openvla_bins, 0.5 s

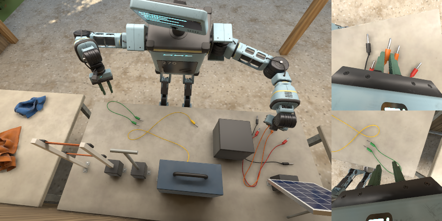R -333 -109 960, 13 75 64, -94 30 -15, 31. L 637 84 1021, 24 17 96, 86 43 -28, 13. Base. Camera 997, -2 -50 -86

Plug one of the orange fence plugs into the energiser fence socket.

128 128 128 128 128 128 71 128 125 122 128 128 128 0 128 128 128
